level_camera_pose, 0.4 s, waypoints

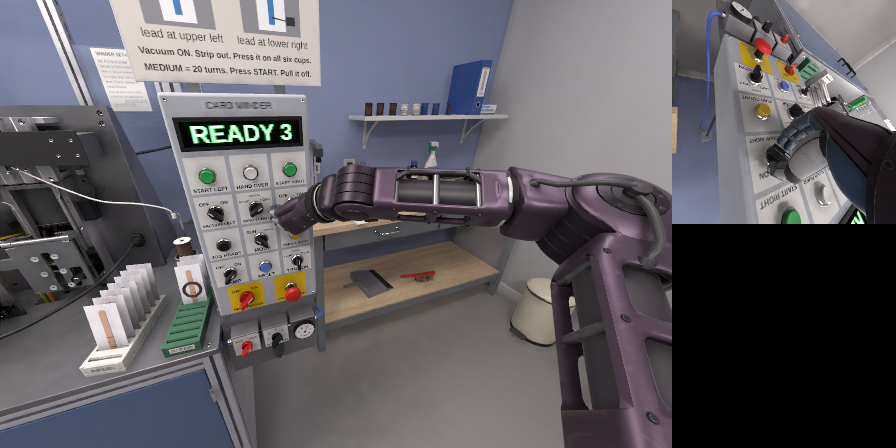R -87 181 455, -34 0 94, -67 71 -24, 26, tips 12 20 105, 18 58 105, 3 58 105, -10 59 102, -23 61 92. Base. Head -20 26. Camera 496, 0 44 90, 100 0 0
R478545364466500594433571476026t500500500i500500500m500500500r500500500l500500500 B500500500 E500500

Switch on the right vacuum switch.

R478545364466500594433571476015t500506500i500495500m500495500r500495500l500495500
